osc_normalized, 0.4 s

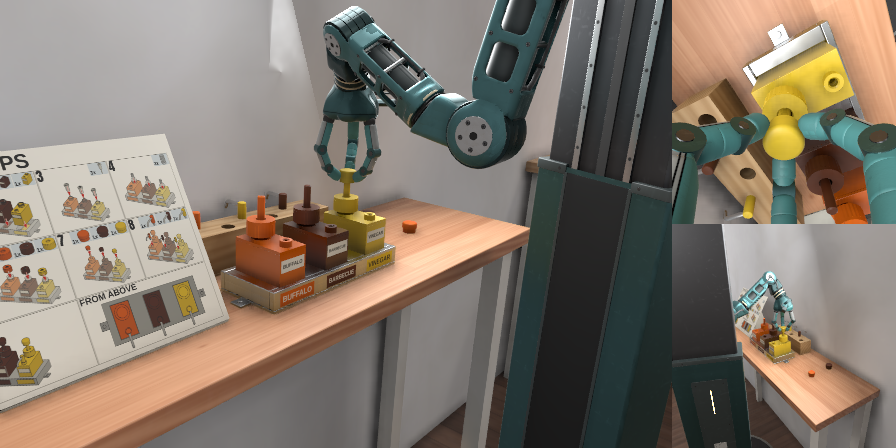R 168 -324 161, 0 0 -100, 61 79 0, 25, tips 0 -21 151, 18 10 151, -18 10 151. Base. Camera 705 587 397, -47 -83 -30, -88 48 4

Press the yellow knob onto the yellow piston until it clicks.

[0.002, -0.001, 0.007, 0.000, 0.000, 0.000, 0.55, 0.000, -0.040, 0.003, 0.038, 0.020, 0.000, -0.037, 0.019, -0.001, 0.000, 0.000, 0.000]
